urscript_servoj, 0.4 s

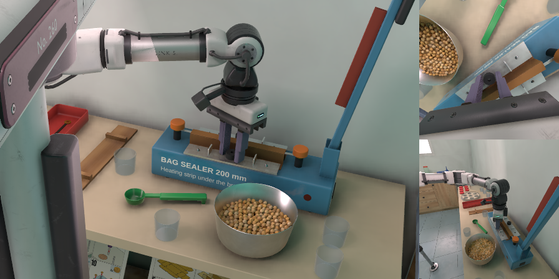R joints -5 84 86 90 -84 -94 137, 671 -353 91, 0 1 -100, 66 75 0, 29. Torso joints 612. Base. Camera -300 -310 710, 85 0 -52, 4 -100 7
servoj([-0.0957, 1.4603, 1.5044, 1.5711, -1.4601, -1.6437, 2.3904])
rq_move(189)
set_torso([0.612])
set_base([0.000, 0.000, 0.0000])

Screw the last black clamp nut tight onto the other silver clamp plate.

servoj([-0.0992, 1.5196, 1.4666, 1.5899, -1.5216, -1.6820, 2.3515])
rq_move(96)
